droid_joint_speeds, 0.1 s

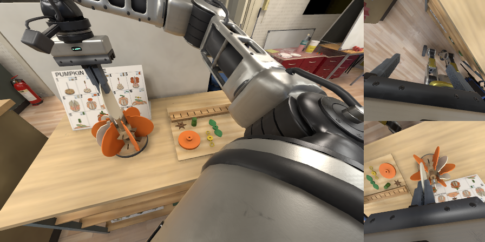R joints 107 32 -86 88 -76 104 -84, 466 -140 329, 0 -1 -100, 62 78 -1, 3. L joints 111 71 -82 135 -65 105 -113, 280 250 302, 0 0 -100, 0 -100 0, 110. Torso joints 453. Base. Head -48 45. Camera 95 -60 508, 47 -52 -71, -74 -67 0

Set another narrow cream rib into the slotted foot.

[-0.31, -0.08, -0.08, 0.16, -0.20, -0.32, 0.01, 1.00, 0.00, -0.01, 0.00, 0.00, 0.00, 0.00, 0.01, 0.00, 0.001, 0.000, 0.000, 0.00, 0.00, 0.00]
